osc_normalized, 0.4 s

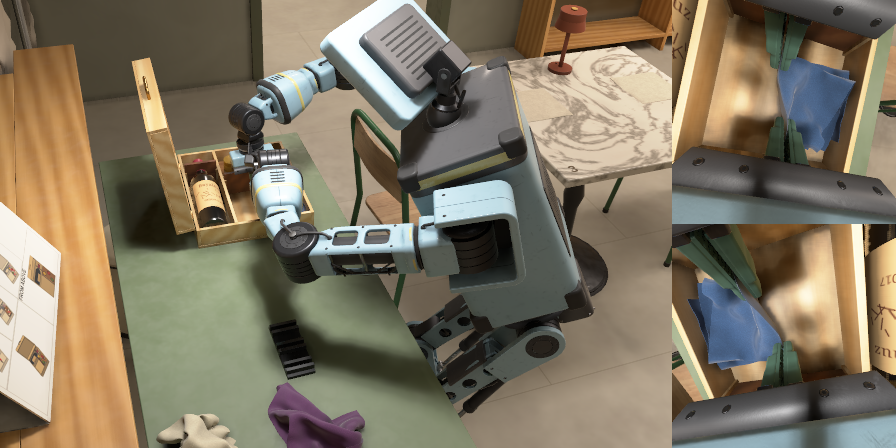R 553 -225 41, -13 12 -98, 92 38 -8, 2. L 500 -155 42, 7 -38 -92, -92 -38 9, 4. Base. Camera 251 1329 1192, 5 -78 -62, -100 -9 3

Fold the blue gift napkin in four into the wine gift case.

[0.122, 0.052, -0.040, 0.000, 0.000, 0.000, 0.90, 0.123, 0.052, -0.034, 0.000, 0.000, 0.000, 0.89, 0.000, 0.000, 0.000]
